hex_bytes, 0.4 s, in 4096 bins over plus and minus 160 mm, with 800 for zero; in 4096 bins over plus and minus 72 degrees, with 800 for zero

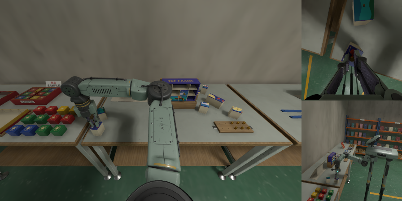R -326 468 373, 0 100 1, 94 0 34, 11. Base. Head 11 39. Camera 559, 0 63 78, 100 0 0

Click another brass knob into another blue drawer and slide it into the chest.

7F78196CA800800800FFF800800800800800
